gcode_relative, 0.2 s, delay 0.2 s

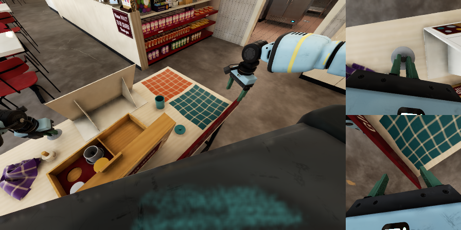R 484 -468 184, 0 1 -100, 100 0 0, 85. L 594 461 68, 31 4 -95, 9 -100 -1, 14. Base. Head -17 52. Camera 106 -22 621, 59 -18 -78, -30 -96 0

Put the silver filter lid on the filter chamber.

T2 G91 G1 X-24.5 Y-11.1 Z9.4 A0.0 B0.0 C0.0 S0.0
